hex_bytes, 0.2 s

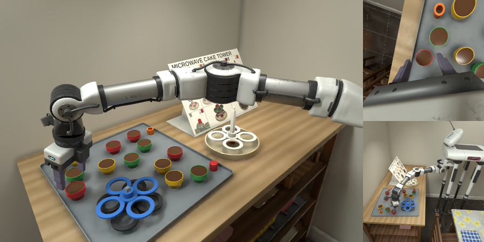R -307 405 495, -24 97 10, 33 -1 94, 66. Base. Camera 482, -2 46 89, 100 4 0

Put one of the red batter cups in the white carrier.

7CA7F588F800800800678800800800
